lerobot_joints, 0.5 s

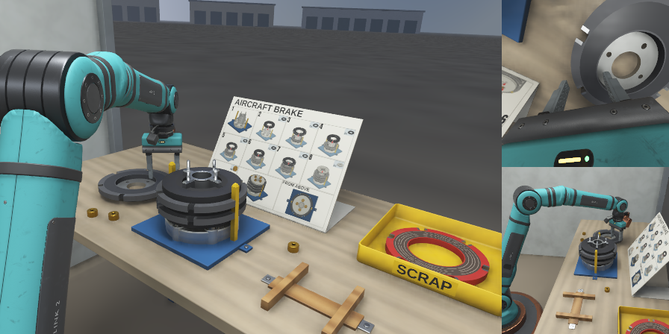R joints -9 21 85 0 74 -11, 847 127 50, 0 0 -100, -35 94 0, 64. Camera -147 -336 482, 92 18 -35, 21 -98 4
{"j1.pos": -9.2, "j2.pos": 20.7, "j3.pos": 84.7, "j4.pos": -0.1, "j5.pos": 74.4, "j6.pos": -11.2, "grip.pos": 58}

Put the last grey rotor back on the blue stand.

{"j1.pos": -9.2, "j2.pos": 21.0, "j3.pos": 86.0, "j4.pos": -0.1, "j5.pos": 72.7, "j6.pos": -11.2, "grip.pos": 58}
